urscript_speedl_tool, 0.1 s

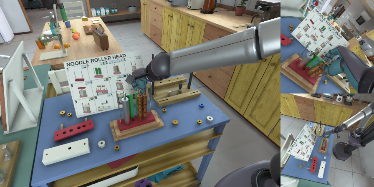R -15 427 575, -6 98 17, -48 -18 86, 17, tips 15 31 124, 25 63 125, 7 63 125, -10 40 64, -21 38 57. Base. Camera 645, -2 61 79, 100 3 0

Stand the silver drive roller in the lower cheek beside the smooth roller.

speedl(in_tool([-0.012, 0.043, -0.191, 0.00, 0.00, 0.00]), a=5)
rq_move(192)
set_thumb([0.000, 0.000, 0.000])
set_index([0.000, 0.000, 0.000])
set_middle([0.000, 0.000, 0.000])
set_ring([0.000, 0.000, 0.000])
set_little([0.000, 0.000, 0.000])
set_base([0.000, 0.000, 0.00])
